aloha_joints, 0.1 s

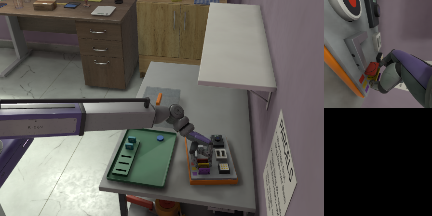R joints -31 76 244 -59 -59 29, 788 258 57, 15 -69 -71, 98 20 1, 18, tips 15 19 122, 16 71 123, 7 33 70, -8 29 64, -17 31 57. Torso joints 651. Base. Camera 752 -658 997, -12 80 -59, 99 15 0
[-0.542, 1.319, 0.244, -1.025, -1.033, 0.506, 0.19, 0.015, 0.019, 0.122, 0.016, 0.071, 0.123, 0.007, 0.033, 0.070, -0.008, 0.029, 0.064, -0.017, 0.031, 0.057, 0.651, 0.000, 0.000, 0.000]

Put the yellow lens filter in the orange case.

[-0.542, 1.319, 0.244, -1.022, -1.034, 0.502, 0.04, 0.015, 0.022, 0.122, 0.016, 0.067, 0.123, 0.007, 0.033, 0.069, -0.008, 0.029, 0.062, -0.017, 0.031, 0.057, 0.650, 0.000, 0.000, 0.000]
